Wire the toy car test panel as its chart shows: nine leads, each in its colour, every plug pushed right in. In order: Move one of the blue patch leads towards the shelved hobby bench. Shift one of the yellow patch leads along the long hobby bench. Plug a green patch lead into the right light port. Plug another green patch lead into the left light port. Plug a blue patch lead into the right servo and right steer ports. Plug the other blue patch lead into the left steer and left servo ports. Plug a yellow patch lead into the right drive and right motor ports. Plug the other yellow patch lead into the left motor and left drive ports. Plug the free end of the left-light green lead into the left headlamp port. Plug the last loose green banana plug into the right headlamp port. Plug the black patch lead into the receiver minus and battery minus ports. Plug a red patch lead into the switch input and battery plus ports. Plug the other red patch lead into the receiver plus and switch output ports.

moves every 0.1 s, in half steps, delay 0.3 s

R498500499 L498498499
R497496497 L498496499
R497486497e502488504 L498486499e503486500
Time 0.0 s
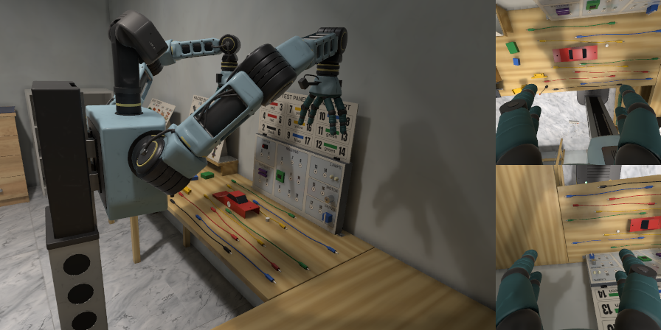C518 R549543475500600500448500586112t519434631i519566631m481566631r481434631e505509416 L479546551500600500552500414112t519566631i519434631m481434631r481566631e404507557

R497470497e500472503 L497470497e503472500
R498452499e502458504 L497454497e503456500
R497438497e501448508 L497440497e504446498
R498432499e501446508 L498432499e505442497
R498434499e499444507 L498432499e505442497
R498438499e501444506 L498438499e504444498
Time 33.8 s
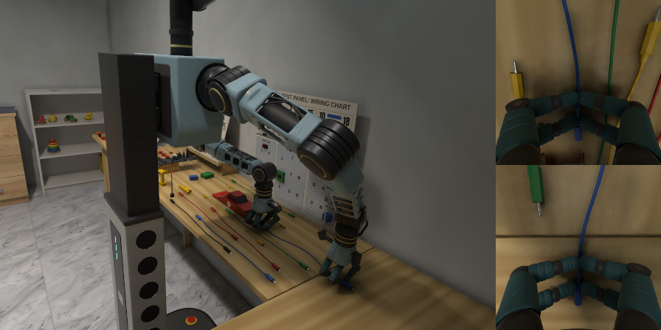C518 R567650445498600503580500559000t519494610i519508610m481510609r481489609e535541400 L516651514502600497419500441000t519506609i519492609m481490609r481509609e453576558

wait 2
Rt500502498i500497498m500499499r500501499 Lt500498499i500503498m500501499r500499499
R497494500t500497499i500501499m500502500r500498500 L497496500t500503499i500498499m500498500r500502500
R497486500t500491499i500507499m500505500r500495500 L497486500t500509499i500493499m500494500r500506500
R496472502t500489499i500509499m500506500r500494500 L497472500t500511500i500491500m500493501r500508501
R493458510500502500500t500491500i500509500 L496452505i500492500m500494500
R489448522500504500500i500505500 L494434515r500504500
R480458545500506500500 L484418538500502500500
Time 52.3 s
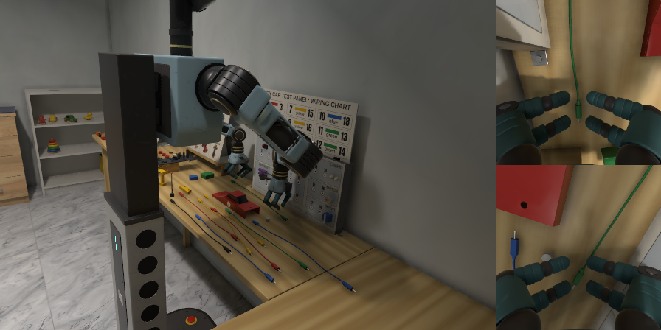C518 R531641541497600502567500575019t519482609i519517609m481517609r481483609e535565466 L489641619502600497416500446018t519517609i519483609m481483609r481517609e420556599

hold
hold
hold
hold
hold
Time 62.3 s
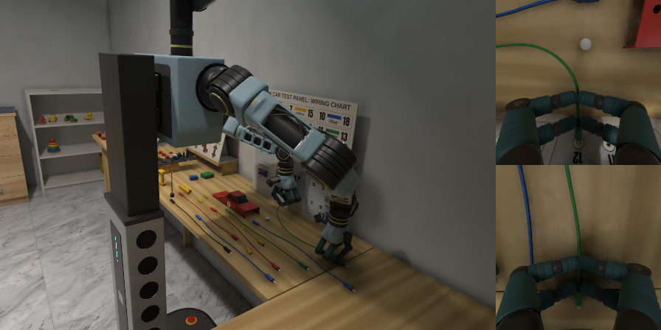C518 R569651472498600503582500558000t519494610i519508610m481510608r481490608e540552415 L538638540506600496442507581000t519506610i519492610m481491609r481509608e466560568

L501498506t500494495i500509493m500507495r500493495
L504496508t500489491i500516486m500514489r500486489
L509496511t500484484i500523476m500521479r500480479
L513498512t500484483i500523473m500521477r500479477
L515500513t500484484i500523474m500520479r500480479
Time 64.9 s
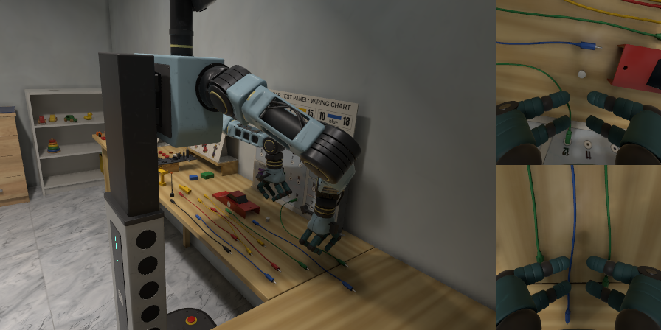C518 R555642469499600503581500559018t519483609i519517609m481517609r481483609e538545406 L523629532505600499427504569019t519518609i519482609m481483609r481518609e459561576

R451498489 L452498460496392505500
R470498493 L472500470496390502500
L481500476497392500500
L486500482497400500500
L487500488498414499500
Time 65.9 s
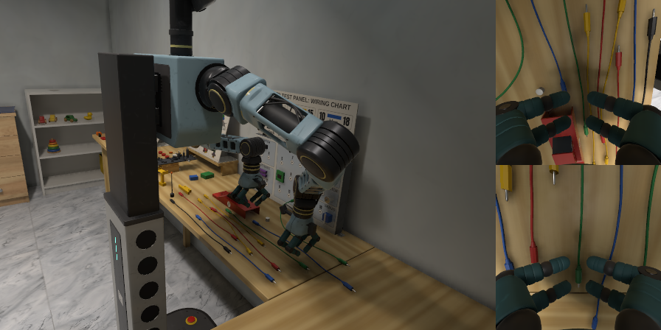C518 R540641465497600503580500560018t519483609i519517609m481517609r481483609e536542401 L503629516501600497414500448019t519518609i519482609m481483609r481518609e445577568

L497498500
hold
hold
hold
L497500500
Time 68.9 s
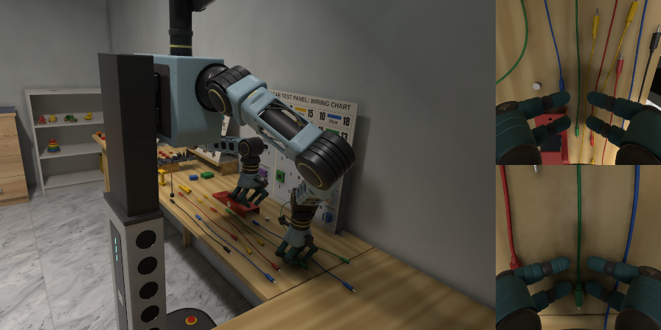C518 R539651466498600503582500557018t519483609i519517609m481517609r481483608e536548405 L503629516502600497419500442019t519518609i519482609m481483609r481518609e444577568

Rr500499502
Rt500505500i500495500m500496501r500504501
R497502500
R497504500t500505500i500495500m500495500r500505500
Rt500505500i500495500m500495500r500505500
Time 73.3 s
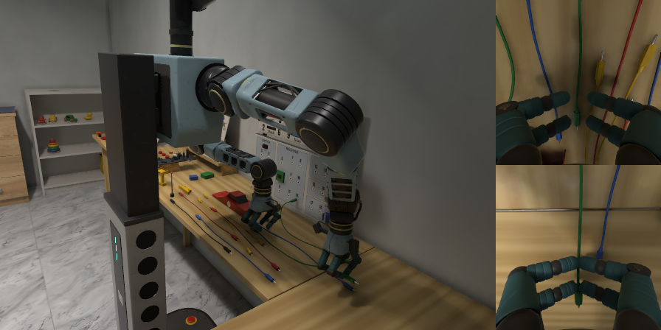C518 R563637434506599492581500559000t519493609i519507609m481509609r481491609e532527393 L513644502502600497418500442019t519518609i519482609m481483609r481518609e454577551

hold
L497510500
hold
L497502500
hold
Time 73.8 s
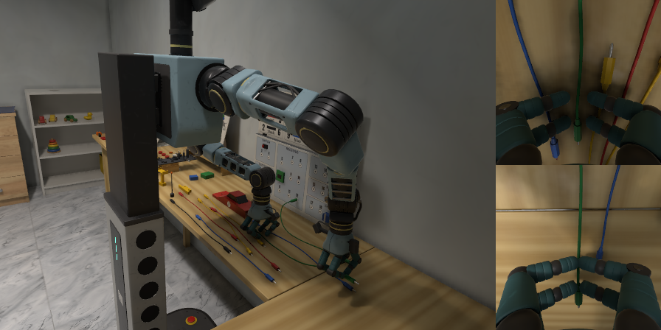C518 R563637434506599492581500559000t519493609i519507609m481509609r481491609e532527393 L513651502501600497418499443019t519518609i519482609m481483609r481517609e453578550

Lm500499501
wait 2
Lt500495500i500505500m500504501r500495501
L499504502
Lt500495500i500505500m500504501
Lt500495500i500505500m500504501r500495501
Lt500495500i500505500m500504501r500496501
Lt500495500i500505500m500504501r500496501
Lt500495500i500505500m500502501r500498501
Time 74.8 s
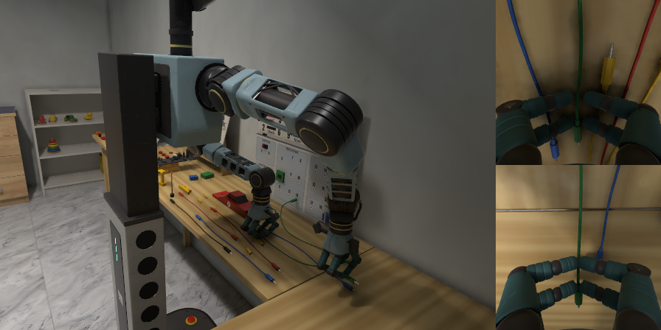C518 R563637434506599492581500559000t519493609i519507609m481509609r481491609e532527393 L513651502501600497418500443010t519513609i519487609m481487608r481513608e453578550

Lt500495500i500505500m500499501r500501501
Lt500495500i500505500
Lt500494499i500506499
L496504502t500499499i500501499m500501500r500499500
Lt500497497i500504496m500503498r500497498
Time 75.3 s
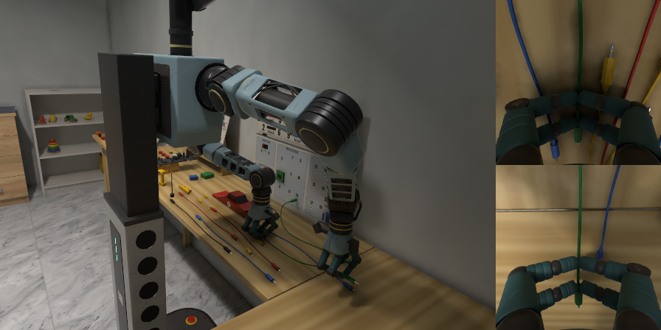C518 R563637434506599492581500559000t519493609i519507609m481509609r481491609e532527393 L513651502501600497418500443000t519507610i519492610m481490609r481509609e453578550

Li500505496m500505498r500495498
hold
hold
R494498505 L501482496m500503499r500497499
R490498510 L503460492501502498500e511492508
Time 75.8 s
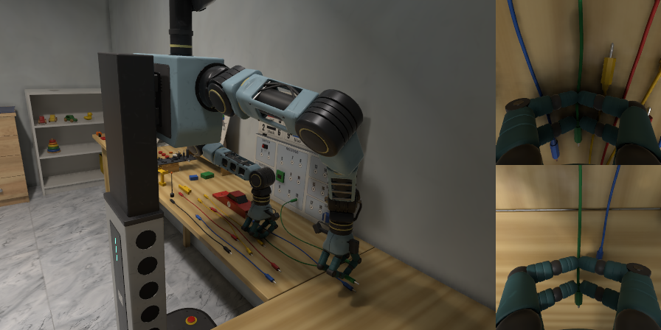C518 R563637434506599492581500559000t519493609i519507609m481509609r481491609e532527393 L513651502502600497418500443000t519505609i519492609m481491608r481509608e453578550

R485494521502494501500 L507434490500506497500
R480484530503486502500 L505418496500512500500i500504498m500502499r500498499
R474458545508470506500 L496404512502528501500
R471436560510456510500 L488396533502544501500
R472430572512452511500 L483402550503560502500m500503498
R479440583512460511500 L487418562503568502500
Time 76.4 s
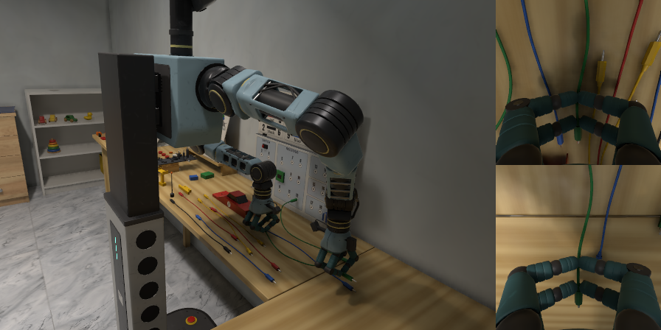C518 R561637436506600492579500561000t519493609i519507609m481509609r481491609e532527393 L514643501502600497416500445000t519505609i519492609m481490609r481509609e455577552

R489470586508480509500 L495448568503572502500
R502498588505502506500 L505478571502574501500
R512520588504518505500 L511502573502574501500e507466555
R517532589503528502500 L516514573502574501500
R518536590502532501500e534572562 L516518576502574501500
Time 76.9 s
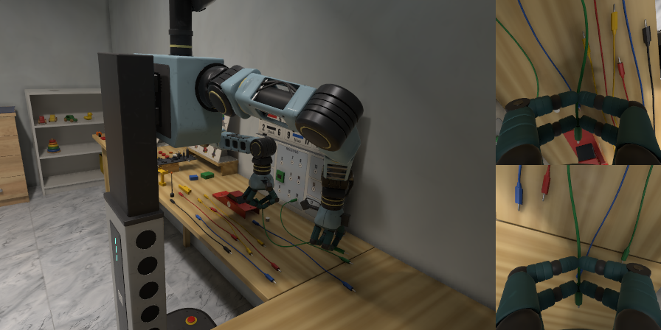C518 R556626452500600501560500580000t519493609i519507609m481509609r481491609e534528395 L512625512501600498401501485000t519505610i519492610m481490609r481509609e456571566

R517538589500534500500e530570567 L518520577502574501500
R518538587501534498500 L518520577501572498500
R517538585501534498500 L519520576501570498500
R516538576501530498500 L518520570501564498500
R516536566501524498500 L520518564501556498500
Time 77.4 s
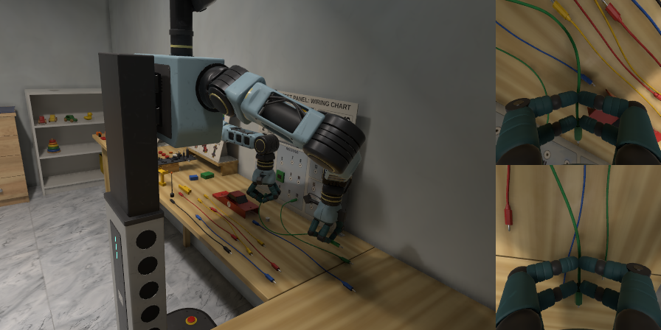C518 R560632470498600502575501567000t519493609i519507609m481509609r481491609e540542407 L516628526499600499407500537000t519505610i519492610m481490609r481509609e456564576

R517538552503518500500 L523520554500544500500
R519542539 L529522546501536498500
R520546527501506498500 L532524538501528498500
R519548521 L535524533501522498500m500502499
R517544517 L532522531501518498500
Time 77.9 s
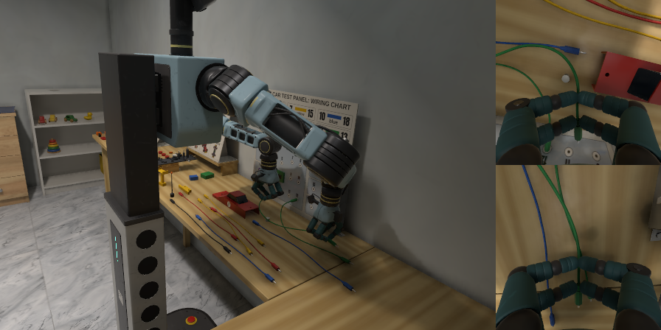C518 R564640483498600503585500553000t519493609i519507609m481509609r481491609e542551417 L520632539500600499427500568000t519505610i519492610m481490609r481509609e456561579

R515536513 L527518527500514500500
R509522509 L517512517m500503498
Lm500502498
hold
L498500499501500498500
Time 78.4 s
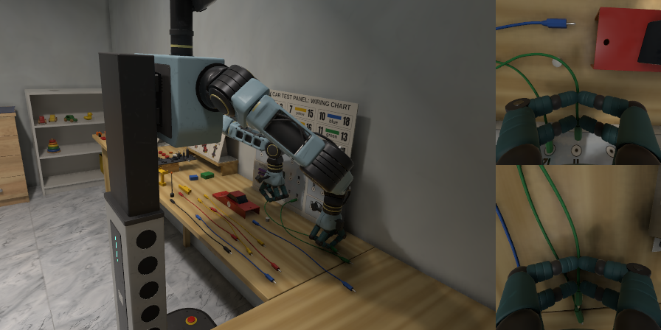C518 R568649488498600503586500550000t519493609i519507609m481509609r481491609e542557425 L527637546500600500439500579000t519505610i519492610m481490609r481509609e459560577

hold
Rr500502498
L497498500
hold
hold
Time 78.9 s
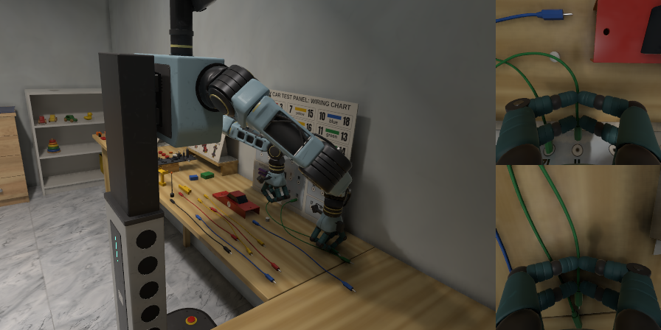C518 R569650488498600503586500550000t519493609i519507609m481509609r481491609e541558426 L528638547500600500441500580000t519505610i519492610m481490609r481509609e460560576

Rm500498499r500503499
hold
hold
hold
L504500505502502497500
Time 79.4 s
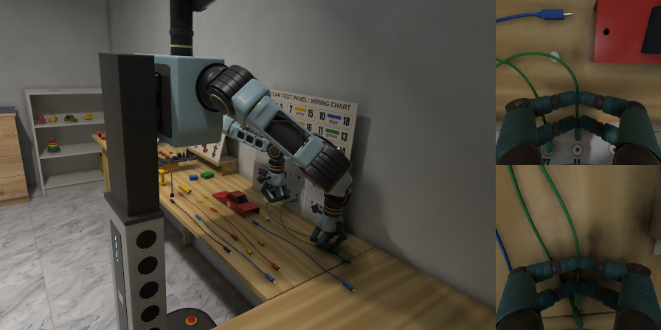C518 R569650488499600503586500550000t519493609i519507609m481509609r481491609e541558426 L528637547500600500441500580000t519505610i519492610m481490609r481509609e460560576

L510500510504504495500
L513500512505504494500
L513500512504504495500
L513500512
L512500511
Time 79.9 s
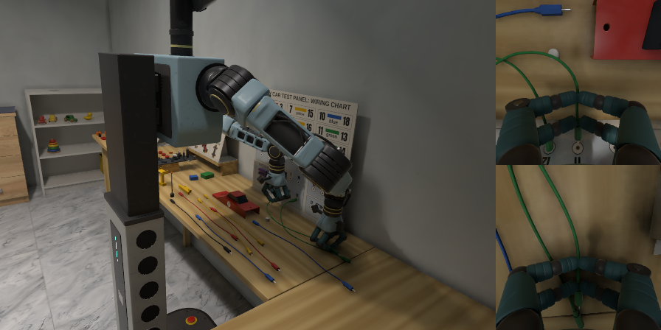C518 R569650488499600503586500550000t519493609i519507609m481509609r481491609e541558426 L529638548502600501442500581000t519505610i519492610m481490609r481509609e461560576

hold
hold
hold
hold
hold
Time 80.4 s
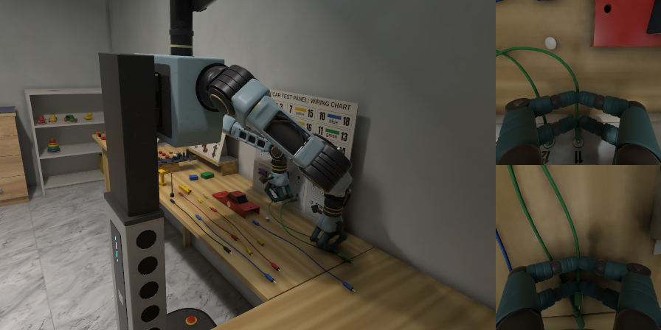C518 R569650488499600503586500550000t519493609i519507609m481509609r481491609e541558426 L532638550503600502443500582000t519505610i519492610m481490609r481509609e462560575

hold
hold
L502496504
L505496506t500494495i500510493m500509494r500492494
L510496510t500488490i500518485m500516487r500484486
L513498512t500484483i500523474m500522477r500478476
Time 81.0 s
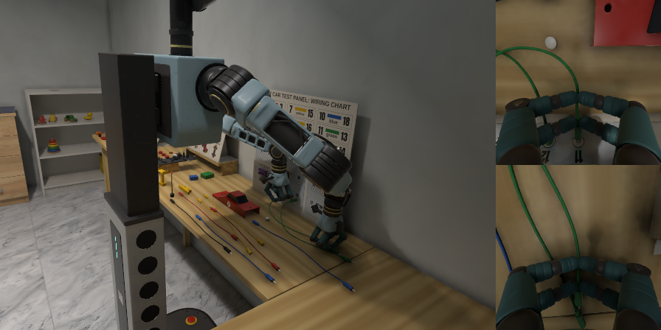C518 R569650488499600503586500550000t519493609i519507609m481509609r481491609e541558426 L532638550503600502443500582000t519505610i519492610m481490609r481509609e462559575

L515498513t500484484i500523475r500479477
L517498515m500520479r500481479
L515500513r500480478
Lt500484484i500523474m500520478
hold
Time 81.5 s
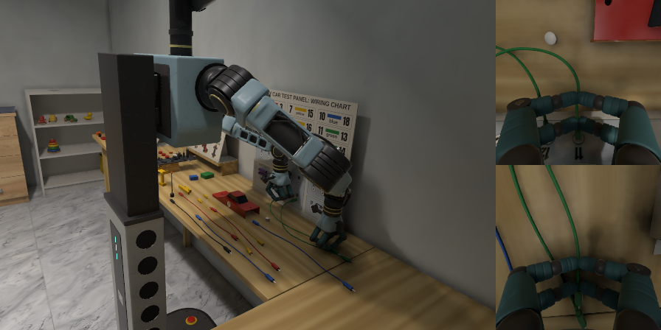C518 R568650488499600503586500550000t519493609i519507609m481509609r481491609e541558426 L533638551503600502443500582000t519505609i519494609m481493607r481506608e463559574

R502502501m500497498
hold
hold
hold
hold
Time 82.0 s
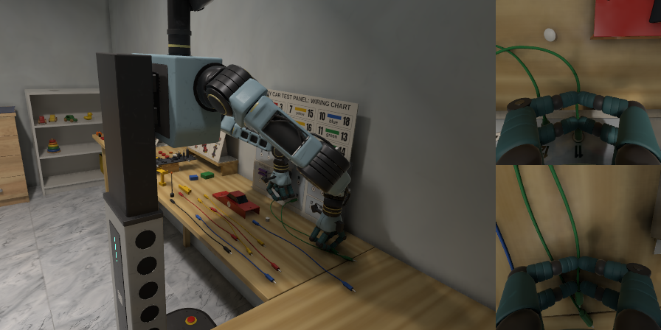C518 R568650488499600503586499550000t519493609i519507609m481509609r481491609e541558426 L534638551503600502443500582000t519505609i519494609m481493607r481506608e463559573

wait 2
Rt500500499i500499498m500498498r500502498 L507500508t500486486i500521477m500518481r500482480
R500498503t500496500i500503499m500502499r500498499 L504500505t500496493i500510489m500509491r500492491
R500486503t500491500i500508500m500506500r500493500 L500498503t500508499i500495498m500495500r500505500
R500472500t500490500i500509500m500507500r500492500 L497494500t500512500i500489500m500490501r500511501
R499456487m500507500 L493484500t500513502i500487502m500488503r500512503
R497448470m500504500 L486474492t500508502i500490502r500511503
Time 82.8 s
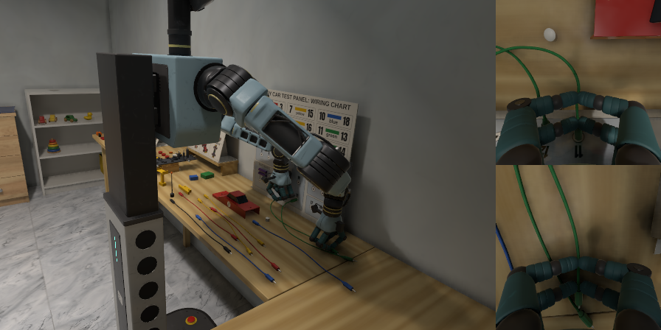C518 R568650488499600503586500550001t519491609i519508608m481510609r481490609e542558426 L534638551504600503443500582000t519506608i519494608m481493607r481507607e463559574

R496458445 L471460479500496500500t500502501i500496501m500496501r500505501
R496474425500498500500 L455452460499490502500r500501500e483492530
R497488413 L438458435499478502500m500501500r500499500e479502522
R496494410 L426474411498466503500r500498500e480514507
R497496409499498502500 L418488395496456505500e479528492
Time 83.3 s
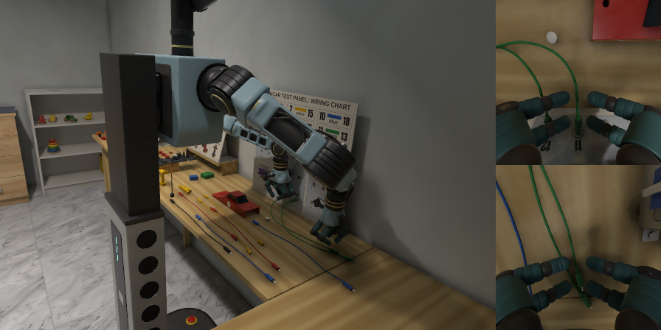C518 R569643483499600503586499550018t519483609i519517609m481517609r481483609e542552417 L532634550503600503442500581019t519518609i519482609m481482609r481519609e461558578

R497496409 L417494390495448504500e481534481
R496496408499496502500 L423496392495436504500
R496496408 L434498397495422504500
R496496410 L457502416495408504500
R498496414500498500500 L480506439494398501500
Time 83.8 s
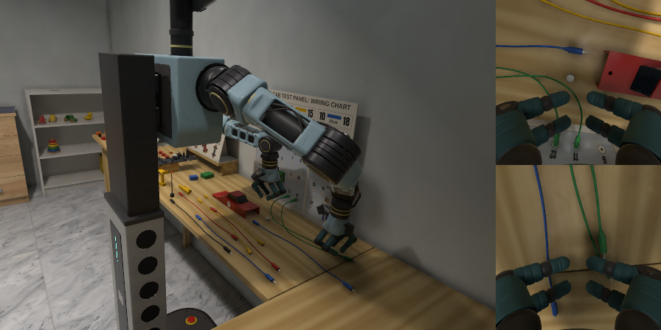C518 R568642467498600503586500551018t519482609i519517609m481517609r481483609e539545408 L519629533502600502425500567019t519517609i519482609m481483609r481517609e457561578

R498496429 L501510461494394501500
R496498445 L513512475496392499500
R496498468 L517514483496394499500
L518518489497400498500e493524465
L513532492498416499500
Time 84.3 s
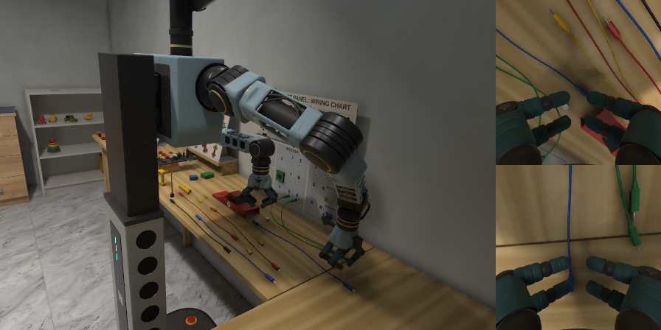C518 R568641448498600503585500553018t519482609i519517609m481517609r481483609e535536398 L511630517500600499400500503019t519517609i519482609m481483609r481517609e454571568

R498498499 L510548497498436499500
L504552498498462499500
L500546500
R497498500 L500528500500494497500
hold
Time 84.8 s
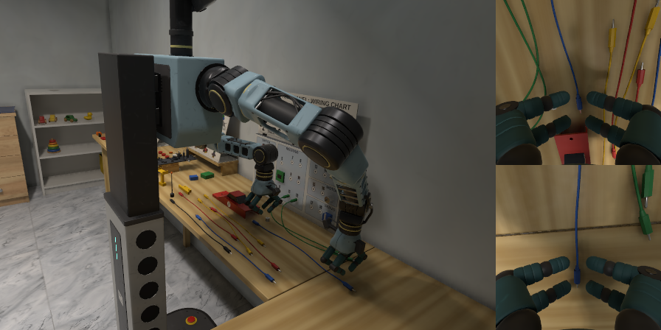C518 R568641445498600503585500553018t519482609i519517609m481517609r481483609e535535397 L515636515501600497416499445019t519517609i519482609m481483609r481517609e452576561

hold
L497500500
hold
hold
hold
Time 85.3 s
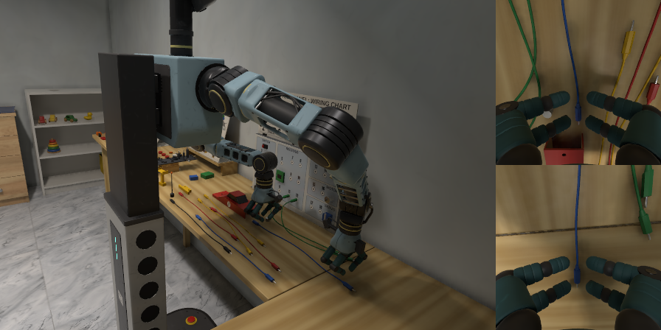C518 R568641445498600503585500553018t519482609i519517609m481517609r481483609e535535397 L515641515502600497419500441019t519517609i519482609m481483609r481517609e452576560

R494516501 L497516500500494500500
R492532501 L498532503500490500500
R490542503500498500500 L498542503500490500500
R492542501 L498542503500492500500
R494538501 L497538500
R497532500 L497534500
R497520500 L497522500
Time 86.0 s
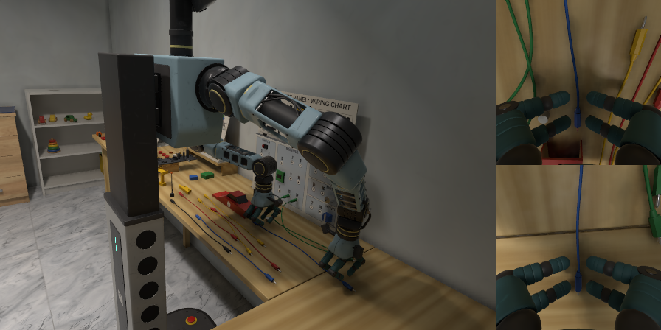C518 R567647445498600503584500554018t519482609i519517609m481517609r481483609e535538399 L515647515502600497422500437019t519517609i519482609m481483609r481517609e451577558

hold
R497502500 L497502500501500498500
L497502500
Lr500501500
Rm500500501r500500501
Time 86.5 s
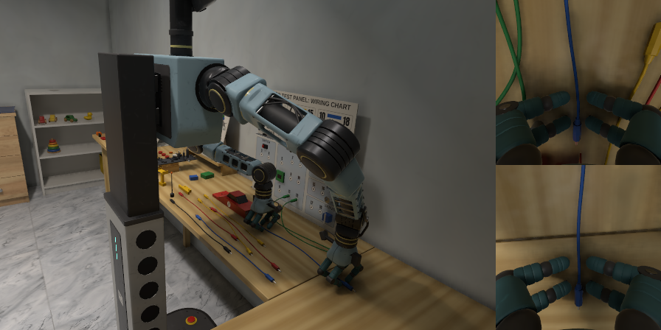C518 R567651445498600503584500554018t519482609i519517609m481517609r481483609e535541401 L515651515502600497423500437019t519517609i519482609m481483609r481517609e451578557

hold
Lr500501501
Lm500499501
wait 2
R497502500t500505501i500495501m500496501r500504501 L497502500t500495500i500505500m500504501r500496501
R497504500t500505500i500495500 L496504502
Rt500505500m500495500r500505500 Lt500495500i500505500m500504501r500496501
Rt500505500i500495500m500496501r500504501 Lt500495500i500505500m500505501r500496501
Rt500505500i500495500m500496501r500504501 Lt500495500i500505500m500504501r500496501
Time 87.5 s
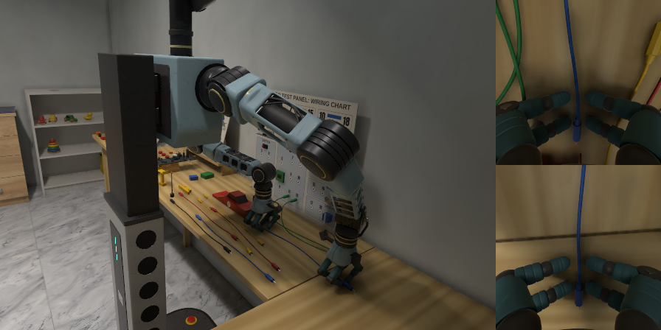C518 R567651445498600503584500554014t519484609i519515609m481516609r481485609e535541401 L515651515502600498423500437015t519515609i519484609m481484609r481516609e451578556

Rt500505500i500495500m500496501r500504501 Lt500495500i500505500m500504501r500496501
Rt500505500i500495500m500501501r500499501 Lt500495500i500505500m500499501r500501501
Rt500505500i500495500 Lt500495500i500505500
Rt500505500i500495500 Lt500495500i500505500
Rt500505500i500495500 Lt500494499i500506499
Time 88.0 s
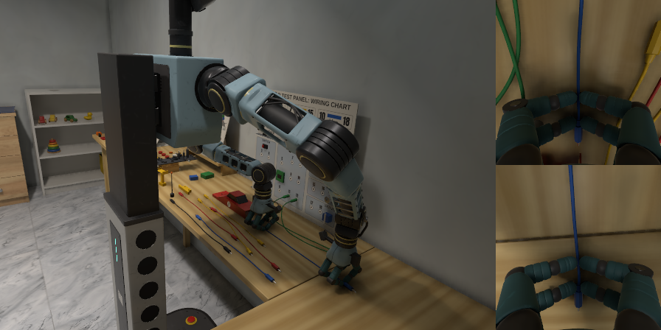C518 R567651445498600503584500554000t519492609i519508609m481510608r481490608e535542401 L515651515502600498423500437000t519507610i519492609m481490609r481510609e451578556

Rt500502498i500497498m500498499r500502499 Lt500498498i500503498m500502499r500499499
R500504500t500503497i500495496m500495498r500505498 Lt500497497i500505496m500505498r500495498
Li500506496
hold
hold
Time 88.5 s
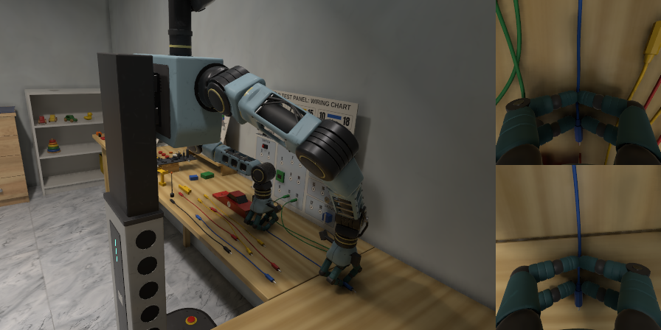C518 R567651445498600503584500554000t519494610i519507610m481511609r481489609e535541401 L515651515503600497423500437000t519505610i519492610m481489609r481511609e451578557

R494482505 L501482496i500505497
R489460512m500498499r500502499 L504462491r500498499
R482436521500494500500i500496498 L505438489500506500500i500504497m500502499
R472422532498488499500t500503498r500502499 L500424497500512500500e512484521
R459414546498470499500 L485414514502528501500e505480544
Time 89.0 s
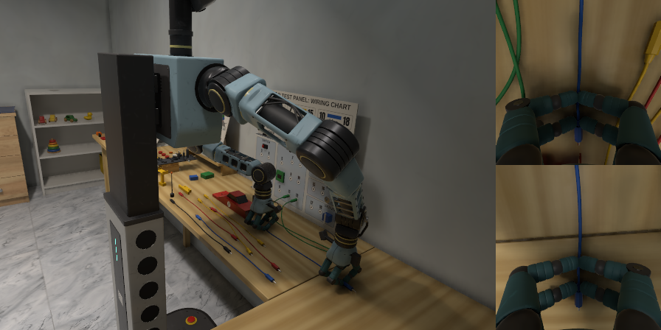C518 R567649446498600503584500554000t519494610i519507609m481509608r481491608e535540400 L516649515502600498423500437000t519506610i519492610m481491609r481509608e451578557

R448410561498456499500 L469410532502544501500
R440412575497442500500 L459410546502554501500
R439418584492434504500m500498499 L452416552502556501500
R443436587485430507500 L451430551503550502500
R451458591477430511500e537558564 L450446548503542502500
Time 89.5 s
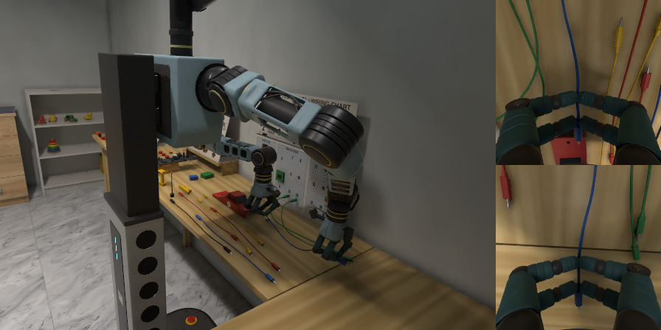C518 R560635453499600502574500567000t519494610i519507610m481509608r481491608e535534397 L514635516502600498413501450000t519505610i519492610m481491609r481509608e452575563

R464482590472432512500 L452466542502532504500
R471500590465436511500 L453482537500522503500
R477510589461438509500 L455492534500518503500
R477514589459438505500 L454496533502514501500
R479516589460436500500 L453498530502514501500
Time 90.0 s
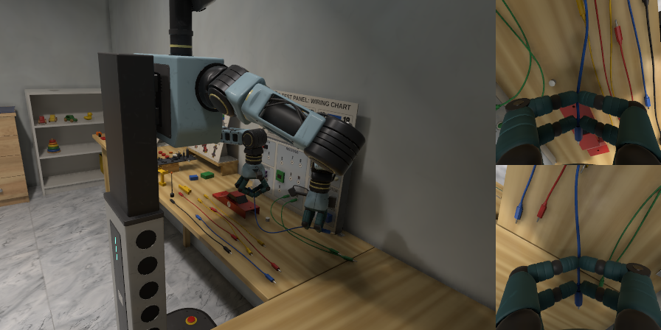C518 R550625470495599488535513593000t519494610i519507610m481510608r481491608e539540405 L504622526501600499402501479000t519505610i519492610m481491609r481509608e447571576

R481516587458436496500 L453498530502514501500
R483516587459436492500 L455498531502514501500
R483516587461438489500 L456498530502514501500
R487516582465440487500 L460498528502512501500
R492516576468444486500 L467498525502514501500
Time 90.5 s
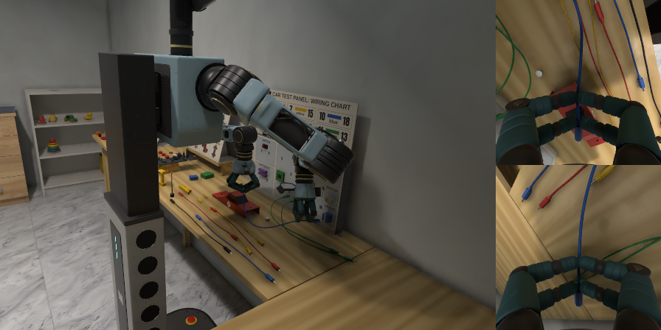C518 R547628488504591460493541591000t519494610i519507610m481510608r481491608e545555433 L495622532501600499401501489000t519505610i519492610m481491609r481509608e439569583

R504518565477452488500 L480500520500516500500
R519522556484460491500 L497504515500518500500
R531526545492468494500 L512508511500522500500
R539528538498474496500 L522510507502522501500
R538526530501480498500 L523510502502522501500
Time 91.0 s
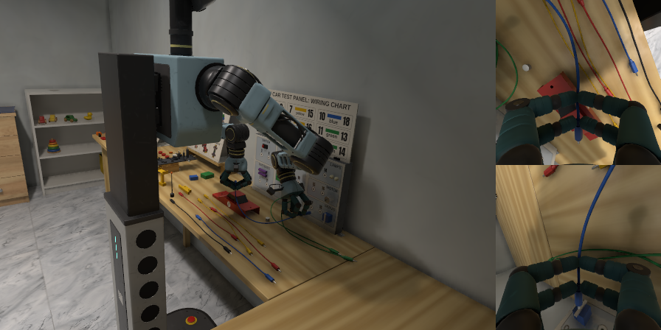C518 R546631503530579446465562570000t519494610i519507610m481510608r481491608e541560460 L489621538500600500400500499000t519505610i519492610m481491609r481509608e432567588

R533522522501484498500 L522508501500518500500
R521514513
R511506505501494498500 L506502499
hold
hold
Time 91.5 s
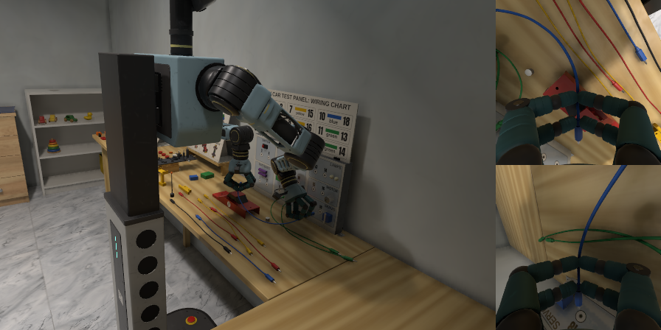C518 R554637510540576449455565562000t519494610i519507610m481510608r481491608e537560470 L493624539500600500401500514000t519505610i519492610m481491609r481509608e435566588

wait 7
L500500497
R500500497
L500500497500502500500
hold
hold
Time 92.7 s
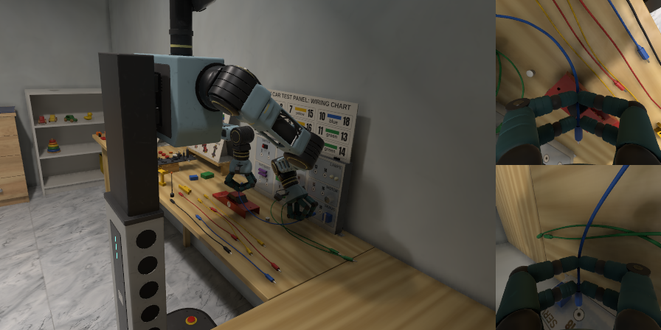C518 R555637511541576450455564562000t519494610i519507610m481510608r481491608e537560470 L494624539500600500401500515000t519505610i519492610m481491609r481509608e435566588

hold
R505498504
R511500508
R513500512
R513500512
R513498509
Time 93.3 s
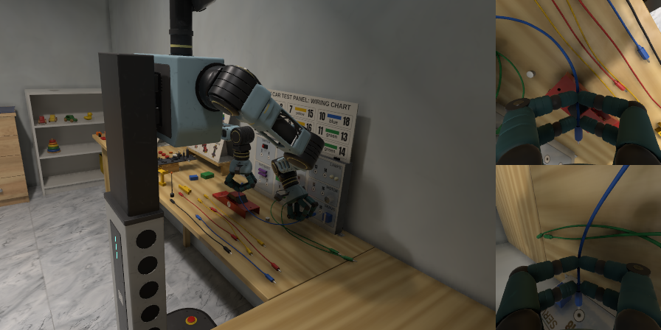C518 R555637511541576450455564562000t519494610i519507610m481510608r481491608e537560470 L494624539500600500401500515000t519505610i519492610m481491609r481509608e435566588

R511498508
R508498506503500500500
hold
hold
hold
